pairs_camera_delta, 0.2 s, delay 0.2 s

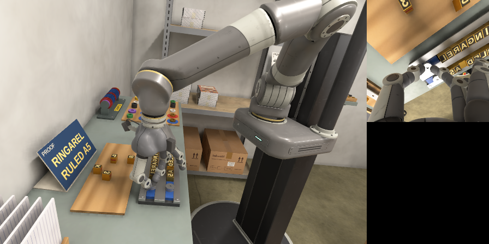R -88 159 647, -8 89 45, 57 -32 75, 11, tips 0 -19 175, 30 113 167, 0 16 177, -30 105 171. Base. Camera 463, 13 -91 -39

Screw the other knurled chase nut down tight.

position x=+0 y=-4 z=-1 rotation rx=+2.7 ry=-18.5 rz=-8.1 grip=+2 thumb thumb_x=+0 thumb_y=-1 thumb_z=+0 index index_x=+0 index_y=+0 index_z=-1 middle middle_x=+0 middle_y=+1 middle_z=+0 ring ring_x=+0 ring_y=+0 ring_z=+0 | base forward=+0 left=+0 turn_left=+0.0
